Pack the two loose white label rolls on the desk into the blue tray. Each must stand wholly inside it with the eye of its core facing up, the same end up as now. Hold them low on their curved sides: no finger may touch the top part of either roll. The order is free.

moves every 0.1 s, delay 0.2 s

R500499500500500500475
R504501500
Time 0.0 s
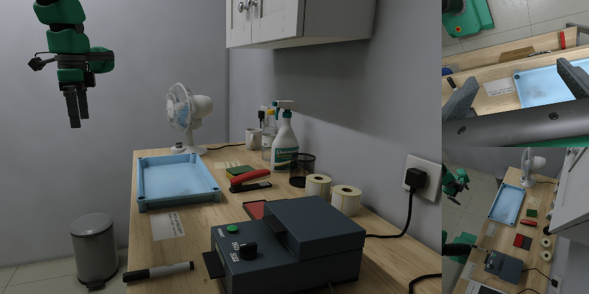C516 R412534431500600501474499597110e397438379

R510503501500500499500
R522506502501499497500
R535510504502499495500
R545513504503499494500
R549515504503499493500
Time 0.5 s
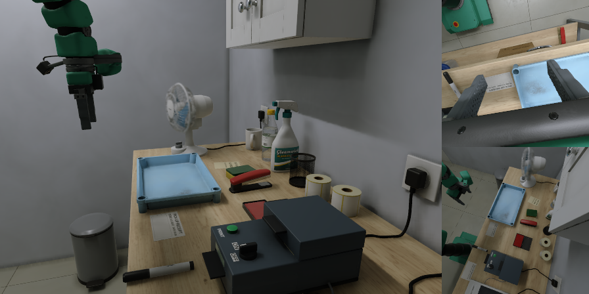C516 R419536432503600502473499596085e400440381

R551515504503499491500
R551516505503499491500
R551516505503498491500
R552515505504498490500
R551515505504499489500
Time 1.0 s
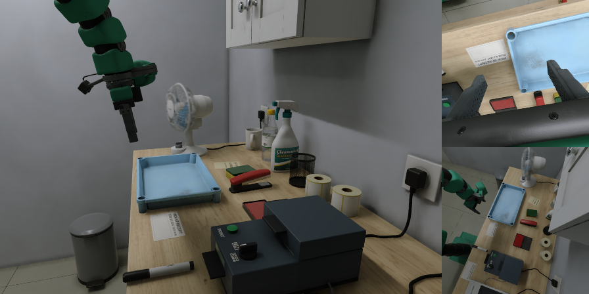C516 R446545435516598507471498596085e411446385

R551514504504499489500
R551515505504498490500
R552515505504498490500
R552515505504498489500
R551514504504498489500
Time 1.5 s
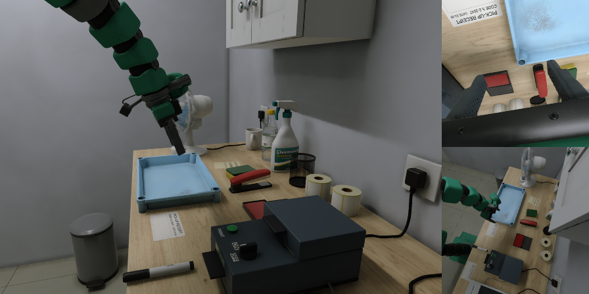C516 R474554438533594513468498595085e423455389

R551514505505498489500
R551515505504499489500
R551513505504499489500
R551513505504498489500
R551513505505498489500
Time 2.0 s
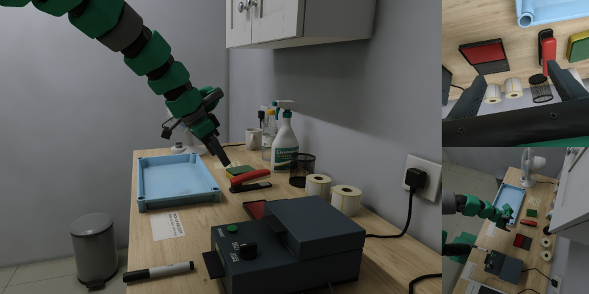C516 R503563441549585519465499594085e436467394

R551514504505498490500
R551514504504498490500
R552513506504498490500
R549514505504498491500e535539489
R548515505504498492500e538540485
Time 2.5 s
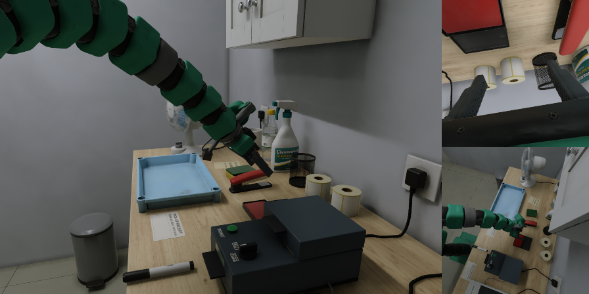C516 R531571443562574525462500593085e451484395

R543511505504498492500e535539483
R537508505504498493500
R526506503503498495500
R517503501503499497500
R509499500
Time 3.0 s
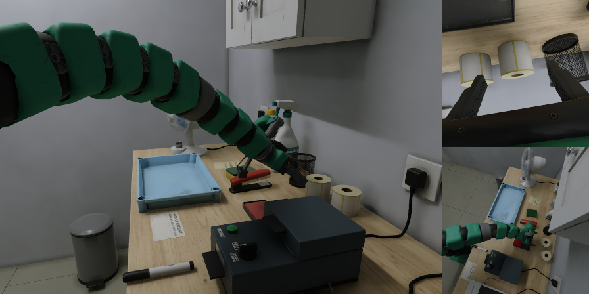C516 R554579446570565530460501592085e471505388

R504497500
hold
hold
hold
hold
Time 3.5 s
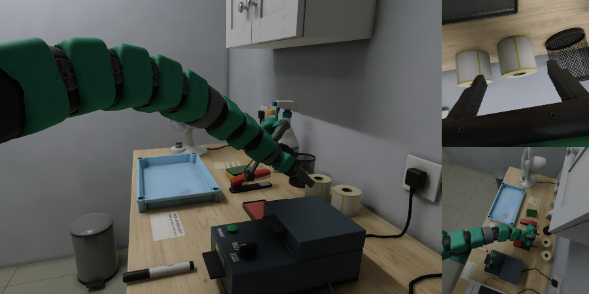C516 R558579446571563532459500591085e475509386

hold
R499497499
hold
hold
hold
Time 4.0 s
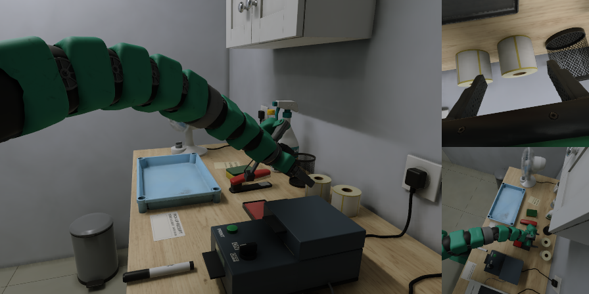C516 R558579446571563532459499591085e475509386

R502503502
R506508504
R512516507
R517520510500499499500
R521519512
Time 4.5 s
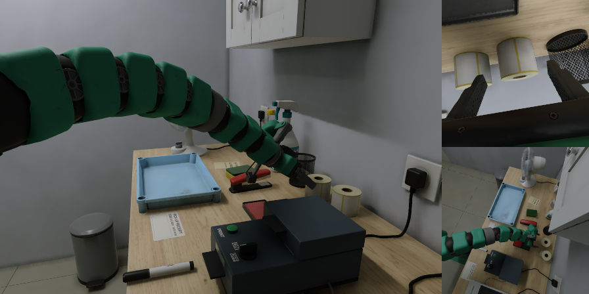C516 R560582447571564531460500592085e477512386

R521517510
R518514509
R516509509
R513508507501500499500
R510506505
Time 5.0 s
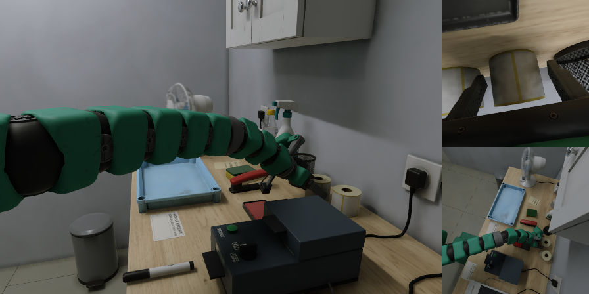C516 R571593452570564531459500591085e486530388

R506504503
R503500503500499499460e500503505
R502499502500499499460e501500504
R500500502500500499460e499502503
R500502500500501500460e499503502
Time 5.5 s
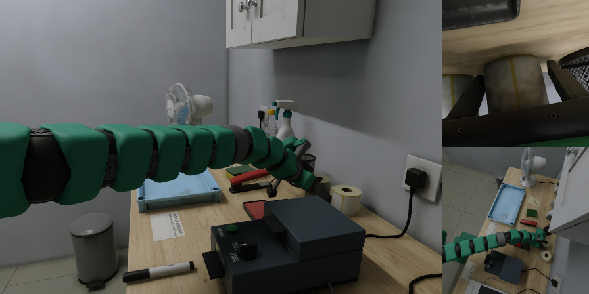C516 R575595455571563532459500591083e488539391

R500502500500500500490e500502501
R499501500500500500490e500504500
R499501499499500501490
R499501499499500501500
hold
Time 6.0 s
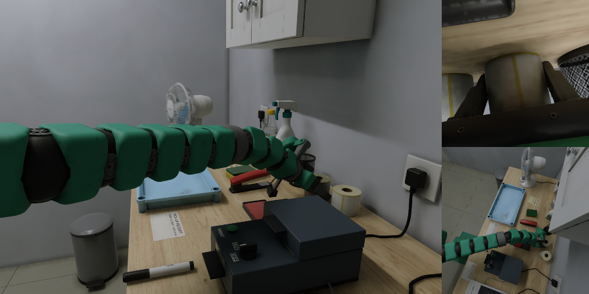C516 R576595455571562532459500591071e488539392

hold
hold
R498495499
R496486499
R492469500500499500500
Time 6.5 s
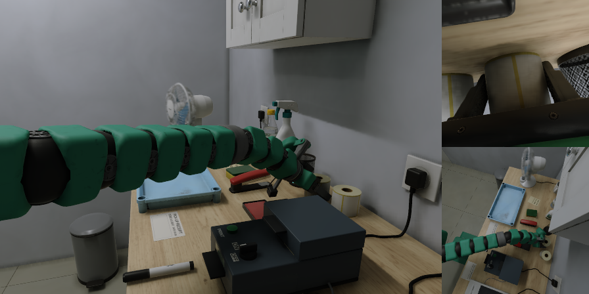C516 R576595455571563532459500591071e488539392

R486457501500497500500
R474460507500493501500
R466466513500490501500
R458475517500489501500
R453484521500488501500
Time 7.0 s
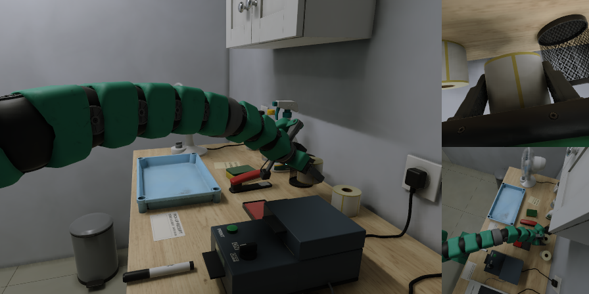C516 R567579457569562538452500588071e484520390

R450492522499487501500
R449495524499486501500
R451496524500486501500
R452498522500487501500
R453497523500486500500
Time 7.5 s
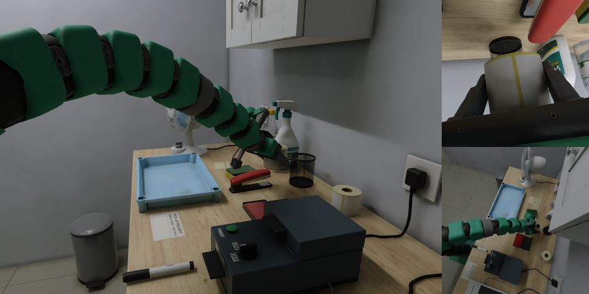C516 R542573469557563553432500574071e470503393

R451496524500485500500e484506494
R448499526501484501500e487512490
R447500525501483501500e491514490
R447502523501483501500e491514492
R448501524501484501500e492512497
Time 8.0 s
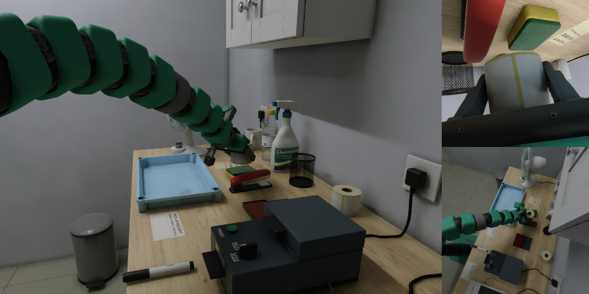C516 R515573481542563565416501554071e459503393

R448503523500484501500e493511501
R448505523500484501500e492510504
R448505523501485501500e490509507
R449506522501486501500e488507511
R450506522501487500500e487507514
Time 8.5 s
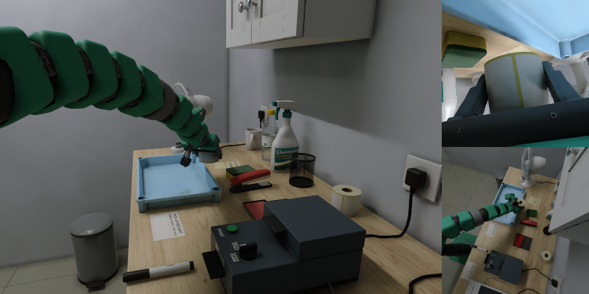C516 R487576493522564574404500528071e453508394

R451507522501488500500e485507514
R456507519501490500500e486507514
R463505515500492500500e489506512
R473502510500494500500e492504508
R483501506
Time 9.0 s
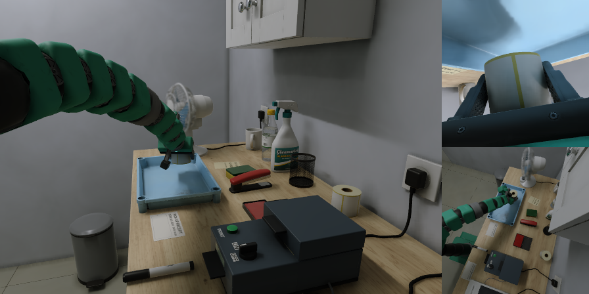C516 R462581505505563578400500506071e445512401

R492499503
R497498501
hold
hold
hold
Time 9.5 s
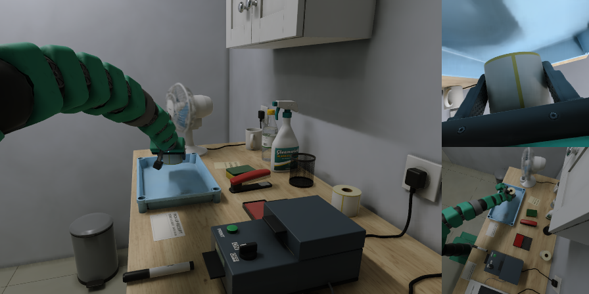C516 R456582507502563578400500503071e442513404

hold
R500505500
R499512500
R499517500
R499518499
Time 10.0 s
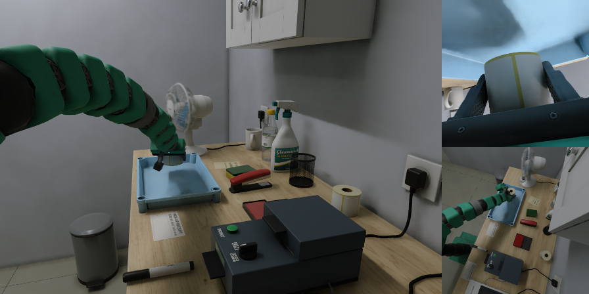C516 R456584507502563578400500503071e442513404

R499517499
R499512499
R499507499
R499504500
hold
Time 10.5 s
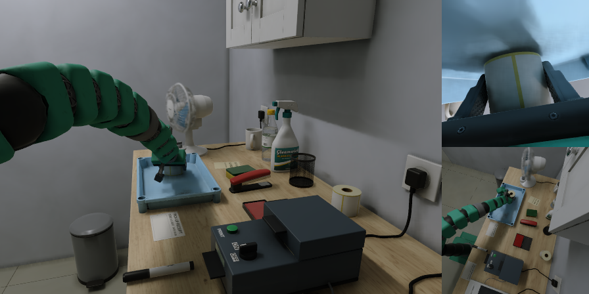C516 R456593507502563578400500503071e444521405

hold
R499500499500500500539
hold
R499499500
hold
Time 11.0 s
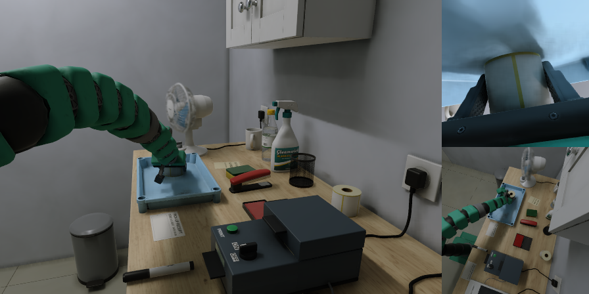C516 R456594507502562578400500503078e444522405

hold
hold
hold
hold
R499496499
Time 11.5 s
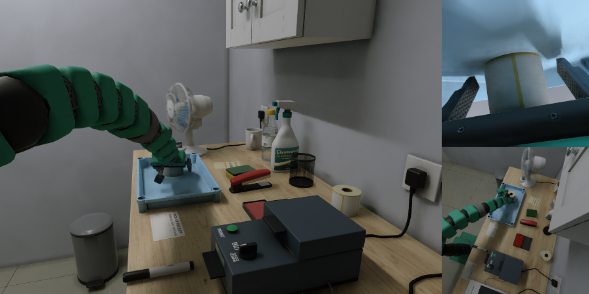C516 R456594507502563578400500503110e444522405

R499493498
R500485497
R501475496
R500468495
R499467496e492474496
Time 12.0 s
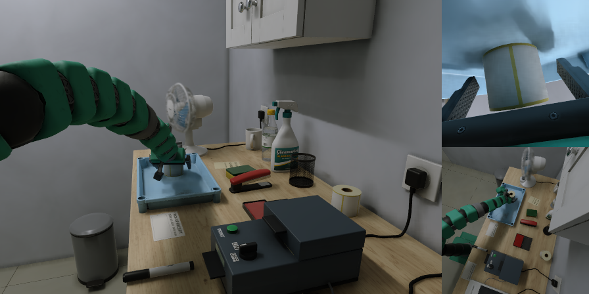C516 R456589506502562578400500503110e444519404

R500472497e492477498
R500480498e494484499
R499489499
hold
hold
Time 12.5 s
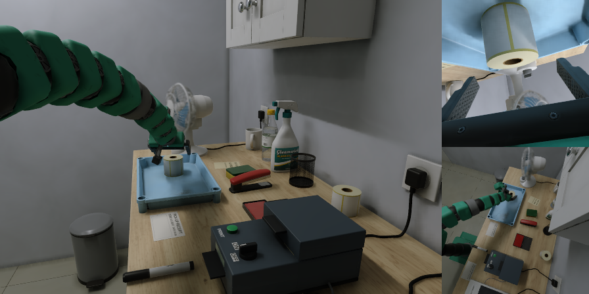C516 R456576504502562578400500503110e440508401

hold
hold
R506498495
R514497490500501500500e504495495
R525495483500505500500e500489494
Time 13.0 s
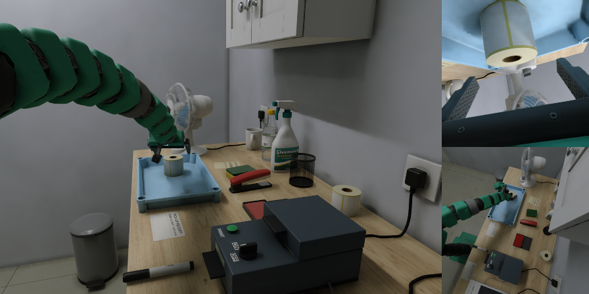C516 R456576504502563578400500503110e440507401

R534495477500509500500e497486493
R543494472500512500500e495484492
R546493470500515500500e495485494
R546494469500516499500e494488495
R547495469499516499500e498488497
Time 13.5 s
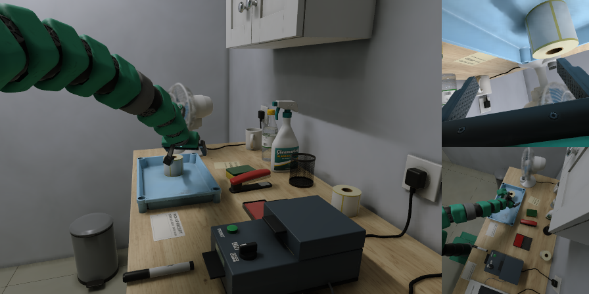C516 R474574493513562577401499517110e440502397

R547497469499517499500e500488501
R547497468500518499500e502490502
R547499467499519499500e506493500
R547501467499519499500e509497498
R547502467499519499500
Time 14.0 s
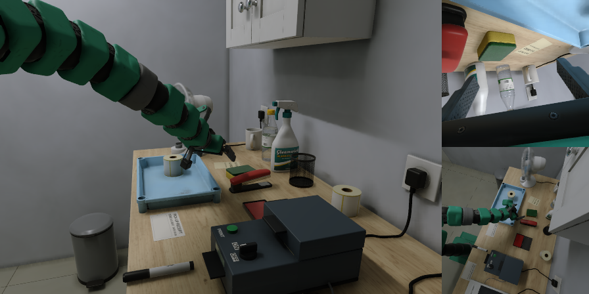C516 R499572475536561570411499546110e441497394

R546503467499519499500
R546502468500519499500
R546502468500518499500
R546502468500518499500
R545503467500518499500
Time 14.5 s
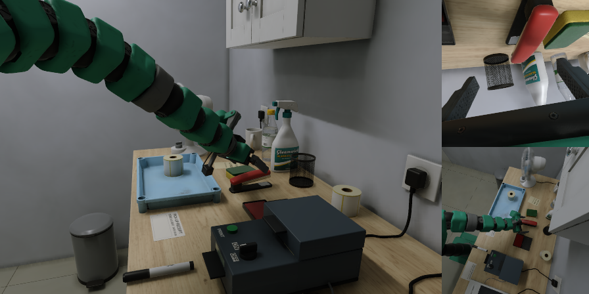C516 R525574457558562554432500573110e449496392

R545502467500517499500
R546502466500516499500
R544504468500515499500e528512489
R543504468500514498500
R537502472500511499500
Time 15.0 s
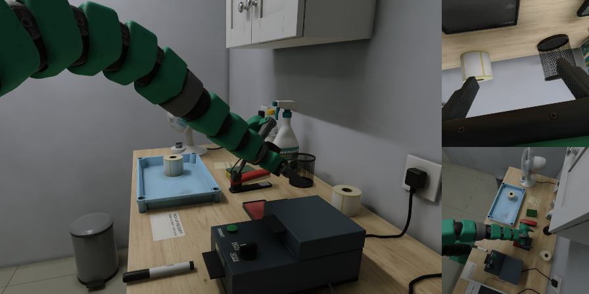C516 R550577440571562534457500590110e464498389

R531502477500508499500
R521501485
R512500491
R505498495
R502498498
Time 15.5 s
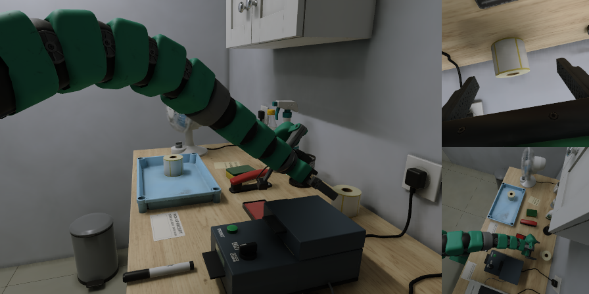C516 R567579428576561523471500596110e477503383

hold
hold
R504503500
R509508500
R516515501
R521520504
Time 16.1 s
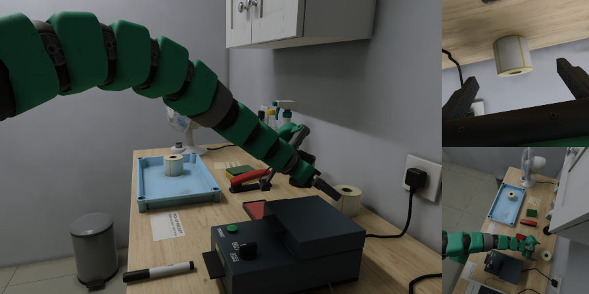C516 R569580427576561523471500596110e479504382

R524520505
R524517506
R521513506
R518512506
R516507505501500498500
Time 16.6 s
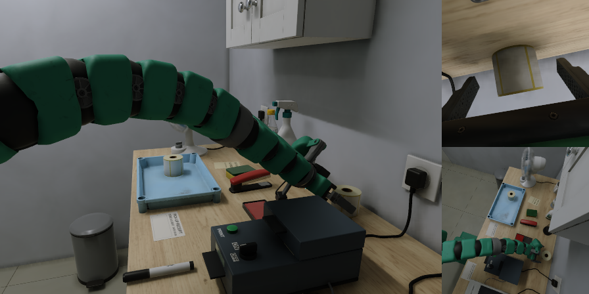C516 R580590429575562522471500596110e489517383

R512505504
R508504503
R505501503500499499460
R502499502500500499460
R500500501500500499460
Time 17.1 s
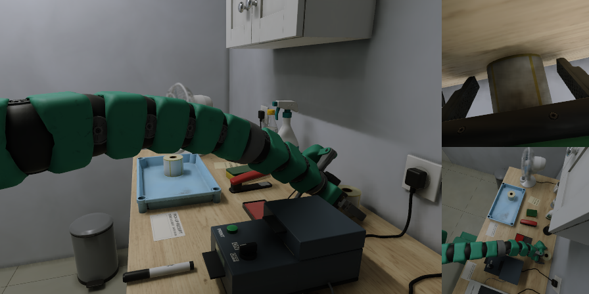C516 R588596431576561522472500596110e493529384

R500500501500500500460
R500500500500500500490
R499500500500500500490
R499500499500500500490
hold
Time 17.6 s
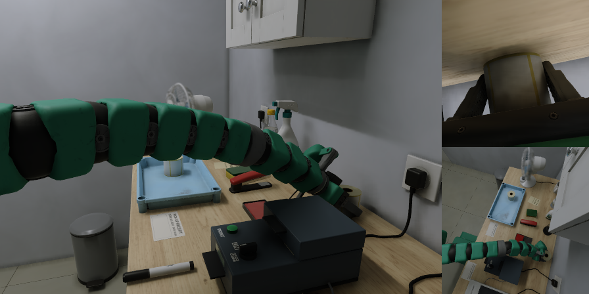C516 R589596431576561523472500596072e494531384

hold
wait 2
R499500500e499499504
Re498498506
hold
Re496501507
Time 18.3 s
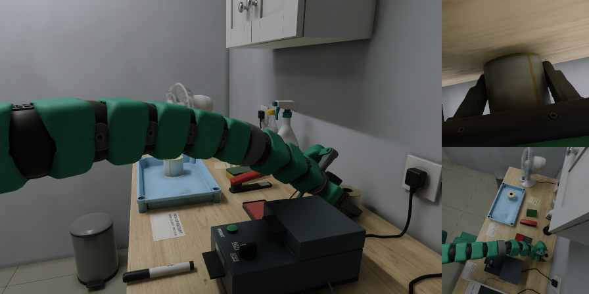C516 R589596431576561523471500596072e494530384

hold
hold
R498493500
R496483501
R492467502
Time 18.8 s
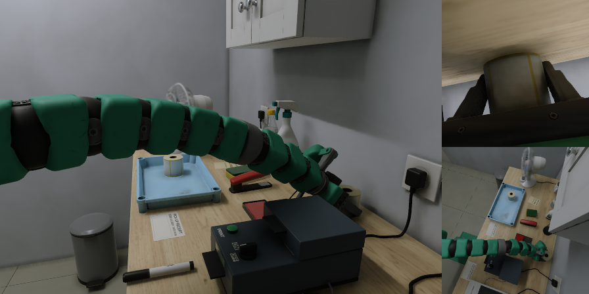C516 R588596431576561523471500596072e492530387

R486455504e487458504
R474456507500499500500e478453506
R462464509500498500500e473454506
R454476512499497501500
R451483514499496501500
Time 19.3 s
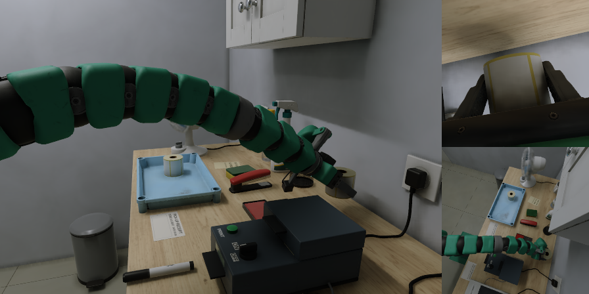C516 R582580433576560524470500595072e486513388

R449489514500496501500e472474500
R447492514500495502500e475476497
R448492515499494501500e475480495
R446495514499494501500
R446495515500494501500
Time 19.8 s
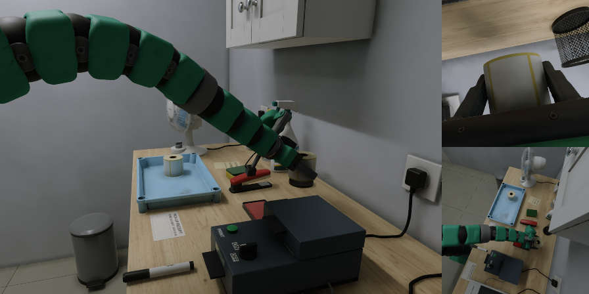C516 R557572441574560530463500593072e470497388

R446497515500494501500
R446497516500494501500
R446501514499494501500
R447502515499494501500
R448505515499494501500e482503501
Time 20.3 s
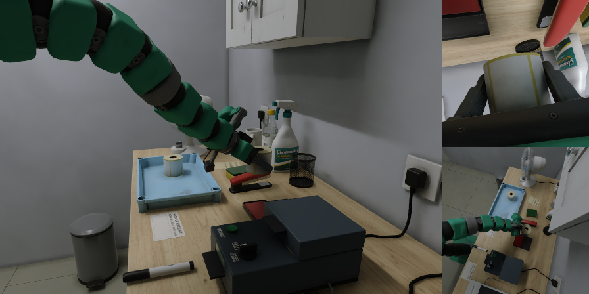C516 R528570449570560539452500588072e458491384

R448507516500494501500
R447509515500494500500
R448510515500495500500
R449512515500495501500
R449512515499495501500
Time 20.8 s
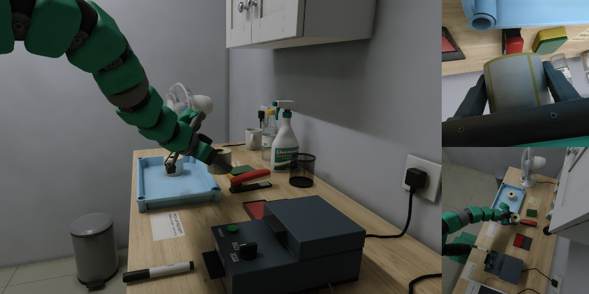C516 R499574457565560546442500582072e448492384

R450511514499496500500
R455510512
R463508510
R474505507
R483502504
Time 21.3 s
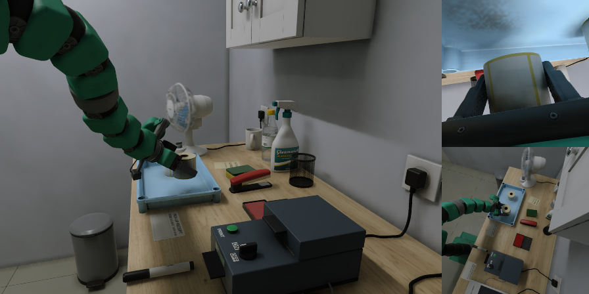C516 R473580465562560551436500577072e435495392

R491500502
Re497496505
hold
hold
hold
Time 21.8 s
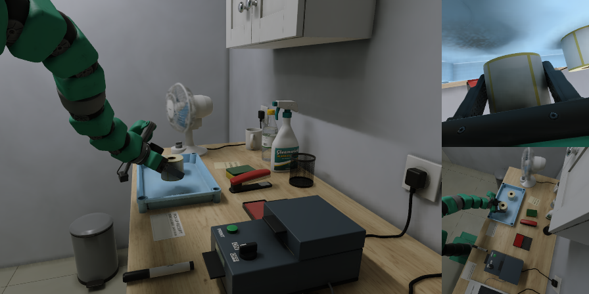C516 R464582468562560551436500577072e429495397

hold
hold
R500498501
hold
hold
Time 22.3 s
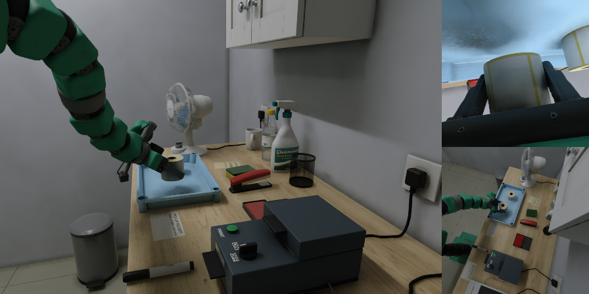C516 R464582468561561551436500577072e429495397

hold
R500506499
R500513499
R499518500
R499519500
